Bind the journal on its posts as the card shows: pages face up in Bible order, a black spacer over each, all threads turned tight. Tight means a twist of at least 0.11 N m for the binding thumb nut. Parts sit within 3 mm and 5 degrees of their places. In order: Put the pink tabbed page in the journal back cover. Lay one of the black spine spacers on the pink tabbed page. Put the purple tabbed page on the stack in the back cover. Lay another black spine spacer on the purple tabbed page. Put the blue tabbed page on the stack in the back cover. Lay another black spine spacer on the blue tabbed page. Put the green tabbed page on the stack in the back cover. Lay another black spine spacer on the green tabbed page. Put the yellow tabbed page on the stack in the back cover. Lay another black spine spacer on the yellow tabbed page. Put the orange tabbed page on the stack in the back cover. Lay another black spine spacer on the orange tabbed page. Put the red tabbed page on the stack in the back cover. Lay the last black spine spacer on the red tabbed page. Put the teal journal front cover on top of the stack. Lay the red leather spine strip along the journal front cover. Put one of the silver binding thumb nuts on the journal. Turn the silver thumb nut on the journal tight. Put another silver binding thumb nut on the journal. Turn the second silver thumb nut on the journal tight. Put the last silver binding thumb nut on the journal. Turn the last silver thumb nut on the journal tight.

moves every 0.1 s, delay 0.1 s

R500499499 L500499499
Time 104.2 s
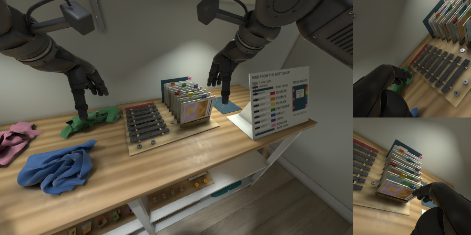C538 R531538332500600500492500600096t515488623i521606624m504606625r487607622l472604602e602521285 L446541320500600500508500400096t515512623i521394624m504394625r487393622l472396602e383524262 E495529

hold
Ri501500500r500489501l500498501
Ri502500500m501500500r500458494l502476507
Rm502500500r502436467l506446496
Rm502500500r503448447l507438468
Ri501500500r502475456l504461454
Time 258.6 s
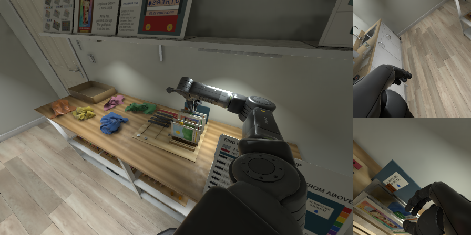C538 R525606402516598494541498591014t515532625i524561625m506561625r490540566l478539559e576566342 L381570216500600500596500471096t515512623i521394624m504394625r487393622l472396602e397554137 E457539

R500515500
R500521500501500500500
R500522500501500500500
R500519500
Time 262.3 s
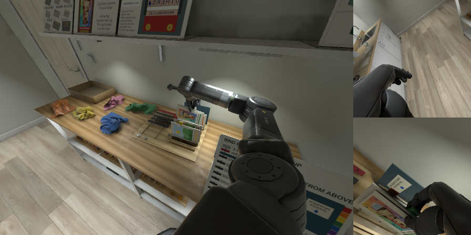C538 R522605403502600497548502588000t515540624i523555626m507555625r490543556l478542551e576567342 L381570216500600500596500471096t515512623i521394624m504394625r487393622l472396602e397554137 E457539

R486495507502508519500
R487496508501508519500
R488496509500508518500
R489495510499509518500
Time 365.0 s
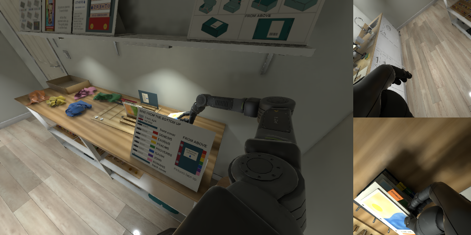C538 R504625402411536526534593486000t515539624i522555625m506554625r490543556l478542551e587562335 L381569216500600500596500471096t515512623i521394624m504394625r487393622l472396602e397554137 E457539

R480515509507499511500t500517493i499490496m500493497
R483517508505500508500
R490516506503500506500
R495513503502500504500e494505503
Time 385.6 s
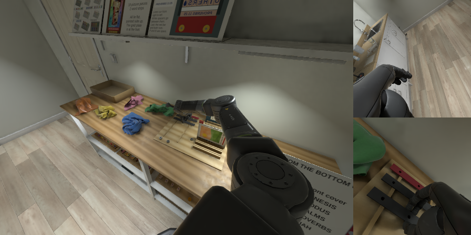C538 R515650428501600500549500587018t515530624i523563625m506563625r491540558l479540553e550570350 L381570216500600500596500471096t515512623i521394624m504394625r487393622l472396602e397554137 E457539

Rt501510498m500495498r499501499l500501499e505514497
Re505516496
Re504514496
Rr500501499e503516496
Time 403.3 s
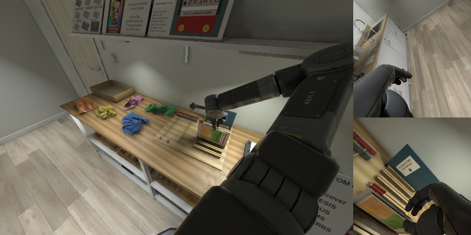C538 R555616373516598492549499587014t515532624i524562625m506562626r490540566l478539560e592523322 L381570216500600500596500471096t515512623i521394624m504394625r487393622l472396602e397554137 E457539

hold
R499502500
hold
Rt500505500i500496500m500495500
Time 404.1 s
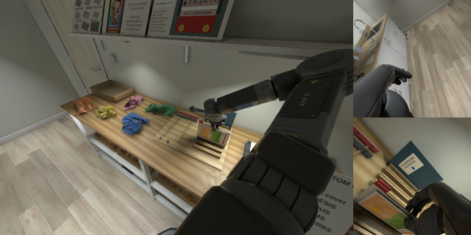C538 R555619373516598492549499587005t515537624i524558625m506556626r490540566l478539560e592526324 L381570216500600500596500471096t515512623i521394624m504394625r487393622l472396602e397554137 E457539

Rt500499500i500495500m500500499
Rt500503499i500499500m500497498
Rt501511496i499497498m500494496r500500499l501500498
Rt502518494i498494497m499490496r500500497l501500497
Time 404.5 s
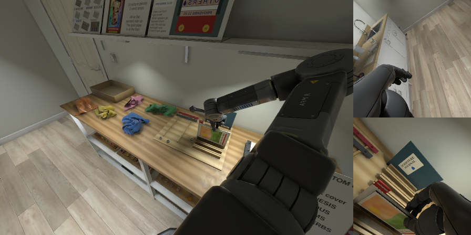C538 R555619373516598492549499587003t515537625i524555626m506555626r490540566l478539560e592526324 L381570216500600500596500471096t515512623i521394624m504394625r487393622l472396602e397554137 E457539

Rt502522491i498491496m499489495
Rt502521492r500500497l501500497
Rr500500497
Rl501500498
Rr500500497l500500498
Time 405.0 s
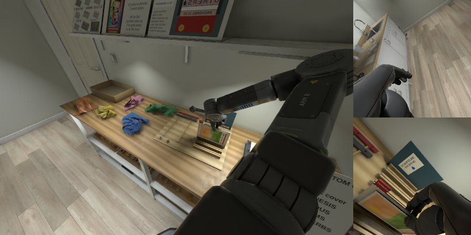C538 R555619373516598492549499587000t515539624i524555625m506554626r490540562l479539556e592526324 L381570216500600500596500471096t515512623i521394624m504394625r487393622l472396602e397554137 E457539

hold
R499498500r500500497l500500498
R499493501
R499486501500501501500r500501498l500501498
R499476501501502503500e499479488
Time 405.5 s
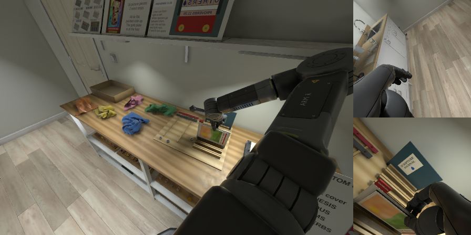C538 R555617373516598492549499587000t515539624i524555625m506554626r491540558l479539553e592526323 L381570216500600500596500471096t515512623i521394624m504394625r487393622l472396602e397554137 E457539

R499470501501503504500
R500472501500504506500r499501499l500501499
R500480502500505508500
R500488503501508511500
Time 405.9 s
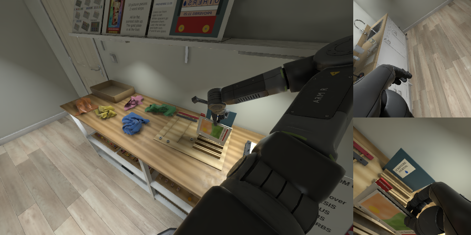C538 R555607373509599493553502585000t515539624i524555625m506554626r490541557l478541552e592518318 L381570216500600500596500471096t515512623i521394624m504394625r487393622l472396602e397554137 E457539

R500493504501510513500r500502499l500501499
R501495504501511515500
R501496504502511516500
R500497504502511516500
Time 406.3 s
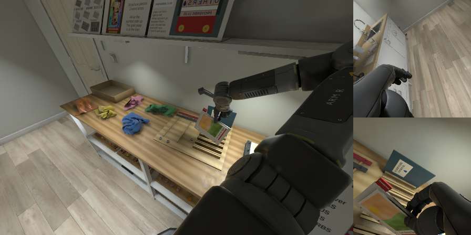C538 R554605374489599495563511577000t515539624i524555625m506554626r490543556l478542551e595516312 L381570216500600500596500471096t515512623i521394624m504394625r487393622l472396602e397554137 E457539

R499497504502511515500
R499498505502511515500
R499499506502511515500
R499499506501511516500
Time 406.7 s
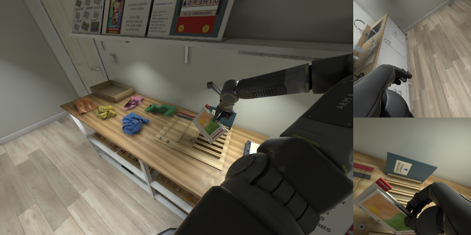C538 R554604376467594501570524567000t515539624i524555625m506554626r490543556l478542551e599517308 L381570216500600500596500471096t515512623i521394624m504394625r487393622l472396602e397554137 E457539

R499499505501511516500
R499500505502511515500
R499500505502512515500
R498500505501512516500
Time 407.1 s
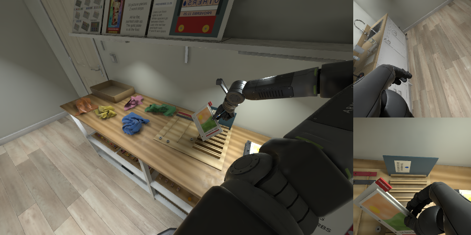C538 R553604379448585510573538556000t515539624i524555625m506554626r490543556l478542551e602519304 L381570216500600500596500471096t515512623i521394624m504394625r487393622l472396602e397554137 E457539

R498500505501511516500
R499501504502511516500
R499500504502511515500
R498500503501511515500
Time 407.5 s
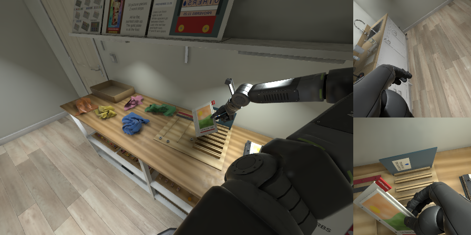C538 R552603381431569522570555544000t515539624i524555625m506554626r490543556l478542551e605522300 L381570216500600500596500471096t515512623i521394624m504394625r487393622l472396602e397554137 E457539

R498499504501511514500
R498498504501509512500
R497495505501507510500
R497493506501505507500
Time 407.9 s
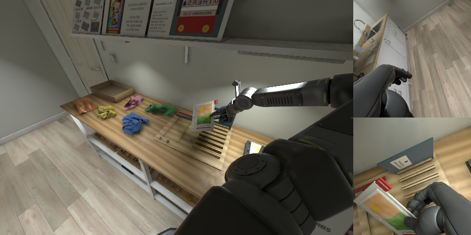C538 R551603383425557532566566537000t515539624i524555625m506554626r490543556l478542551e606523299 L381570216500600500596500471096t515512623i521394624m504394625r487393622l472396602e397554137 E457539

R497491506
hold
R498497501500500500500
hold
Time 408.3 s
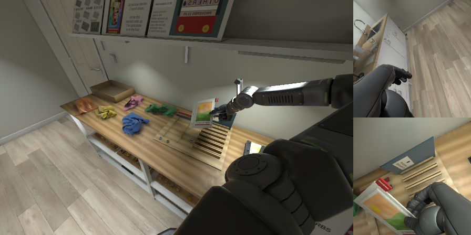C538 R551600384423554535564569535000t515539624i524555625m506554626r490543556l478542551e607524298 L381570216500600500596500471096t515512623i521394624m504394625r487393622l472396602e397554137 E457539

hold
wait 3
B497499500
B492497499
B486495499
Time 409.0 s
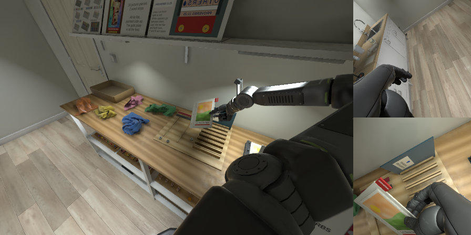C538 R551600384423554535564569535000t515539624i524555625m506554626r490543556l478542551e607524298 L381570216500600500596500471096t515512623i521394624m504394625r487393622l472396602e397554137 E457539

B480493498
B474491497
B468488497
B464487497
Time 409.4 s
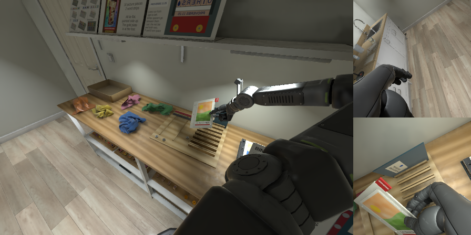C538 R551600384423554535564568535000t515539624i524555625m506554626r490543556l478542551e608524297 L382570216500600500596500471096t515512623i521394624m504394625r487393622l472396602e398554137 E457539

B460485496
B456484496
B452483496
B449482495
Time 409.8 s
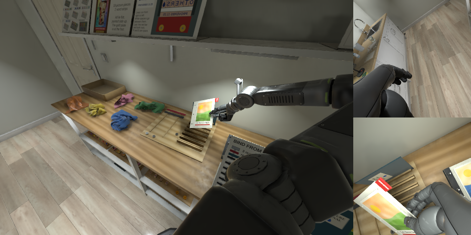C538 R551600384423554535564569535000t515539624i524555625m506554626r490543556l478542551e608524298 L381570216500600500596500471096t515512623i521394624m504394625r487393622l472396602e397554137 E457539

B446481495
B444480495
B442479495
B440478494
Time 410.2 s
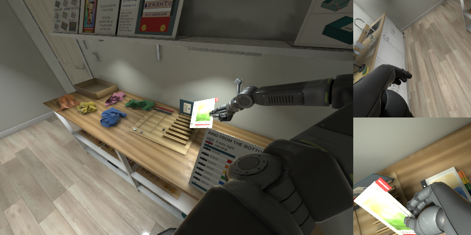C538 R551600384423554535564569535000t515539624i524555625m506554626r490543556l478542551e611524296 L381570216500600500596500471096t515512623i521394624m504394625r487393622l472396602e400554136 E457539

B440479494
B441479494
B442479495
B444480495
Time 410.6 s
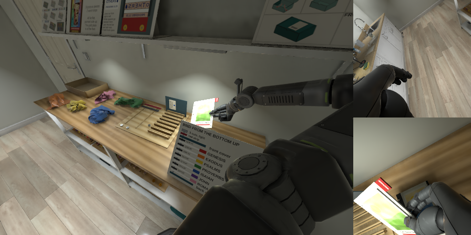C538 R551600384423553535564569535000t515539624i524555625m506554626r490543556l478542551e607524298 L381570216500600500596500471096t515512623i521394624m504394625r487393622l472396602e397554137 E457539

B445480495
B447481495
B451483496
Rt501520492i498490496m499491496 B455484496
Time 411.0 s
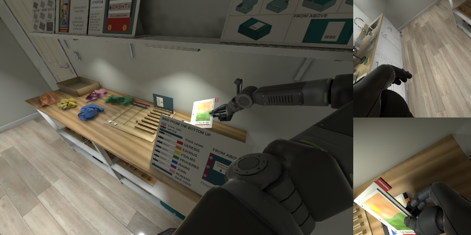C538 R550600384423554535564569535000t515539624i524555625m506554626r490543556l478542551e607524298 L381570216500600500596500471096t515512623i521394624m504394625r487393622l472396602e396554137 E457539

B458485496
B463486496
B467488497
B473490497
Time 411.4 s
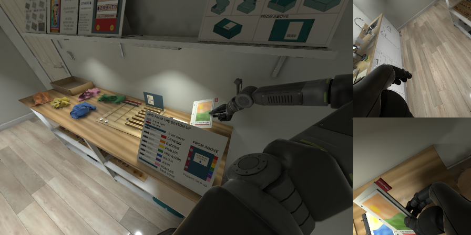C538 R550600385423554535564569535000t515539624i524555625m506554626r490543556l478542551e606524299 L381570217500600500596500471096t515512623i521394624m504394625r487393622l472396602e396554138 E457539

B478492498
R497499501 B484494499
B490496499
B495498499
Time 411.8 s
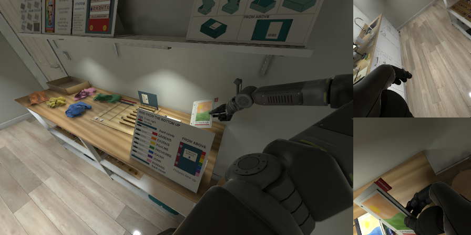C538 R550600385423553535563569535000t515539624i524555625m506554626r490543556l478542551e606524299 L381570217500600500596500471096t515512623i521394624m504394625r487393622l472396602e395554138 E457539

hold
hold
hold
hold
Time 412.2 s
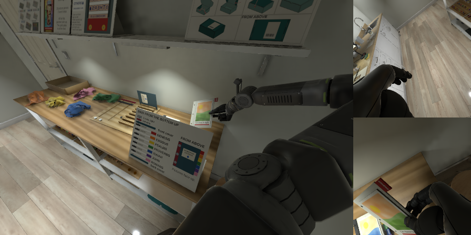C538 R550600385423554535564569535000t515539624i524555625m506554626r490543556l478542551e607524299 L381570217500600500596500471096t515512623i521394624m504394625r487393622l472396602e396554137 E457539

hold
hold
hold
hold
